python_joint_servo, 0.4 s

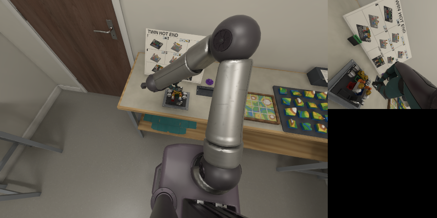R joints -11 44 35 110 87 -67 -81, 497 161 144, 5 -50 -87, 100 -5 9, 0, tips 16 38 124, 16 58 125, 6 45 63, -10 43 56, -22 42 51. Torso joints 775. Base. Camera 6 164 791, 46 6 -88, 14 -99 0
arm.servo_j([-0.198, 0.760, 0.610, 1.919, 1.522, -1.177, -1.414])
arm.gripper.move(0.000)
arm.move_thumb(0.016, 0.038, 0.124)
arm.move_index(0.016, 0.058, 0.125)
arm.move_middle(0.006, 0.045, 0.063)
arm.move_ring(-0.010, 0.043, 0.056)
arm.move_little(-0.022, 0.042, 0.051)
torso.move(0.775)
base.move(0.000, 0.000, 0.000)

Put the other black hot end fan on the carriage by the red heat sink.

arm.servo_j([-0.339, 0.916, 0.582, 1.924, 1.479, -1.252, -1.217])
arm.move_thumb(0.017, 0.050, 0.120)
arm.move_index(0.018, 0.046, 0.121)
arm.move_little(-0.021, 0.042, 0.051)
